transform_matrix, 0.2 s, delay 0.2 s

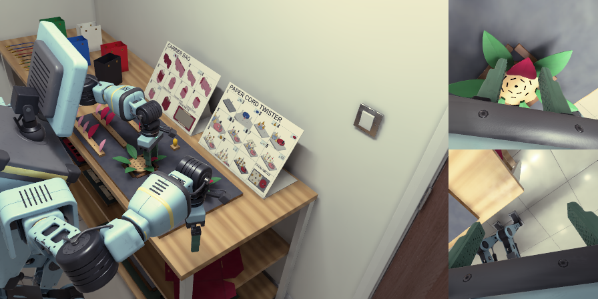R 420 -471 207, 0 0 -100, -35 -94 0, 110. L 539 8 74, 1 -3 -100, -83 -56 1, 43. Base. Camera 14 -1089 1062, 50 62 -61, 82 -57 9
right matrix: 0.938 -0.346 0.001 0.420 -0.346 -0.938 -0.001 -0.471 0.001 0.000 -1.000 0.207; gripper: 0.110
left matrix: 0.560 -0.829 0.008 0.539 -0.828 -0.560 -0.025 0.008 0.025 0.008 -1.000 0.074; gripper: 0.043
base: 0.000 0.000 0.000

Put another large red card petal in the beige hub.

right matrix: 0.938 -0.346 0.001 0.420 -0.346 -0.938 -0.001 -0.471 0.001 0.000 -1.000 0.208
left matrix: 0.661 -0.750 0.011 0.551 -0.750 -0.661 -0.020 0.040 0.023 0.005 -1.000 0.102; gripper: 0.046
